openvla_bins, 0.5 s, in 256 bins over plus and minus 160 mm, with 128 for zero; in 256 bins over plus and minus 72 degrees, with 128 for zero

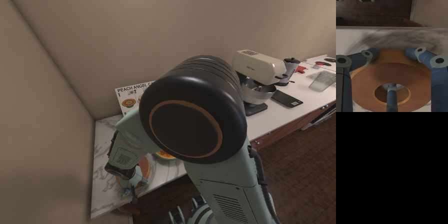R -157 346 547, 0 72 69, -99 -7 8, 56, tips 0 -35 147, 30 17 147, -33 20 147. Base. Camera 650, 0 -72 -69

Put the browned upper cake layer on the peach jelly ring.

128 123 123 128 128 128 67 128 131 127 124 127 127 132 126 127 128 128 128
